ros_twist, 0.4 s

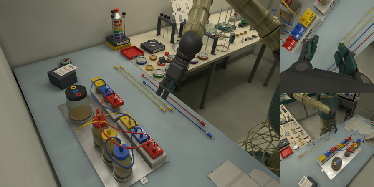R 728 -81 173, 33 -1 -94, -59 -78 -20, 60. Camera 929 621 737, -10 -77 -63, -99 12 1

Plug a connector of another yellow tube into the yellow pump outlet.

twist: {linear: {x: -0.005, y: -0.143, z: -0.096}, angular: {x: 0.12, y: 0.60, z: -0.70}}
gripper: {position: 0.060}
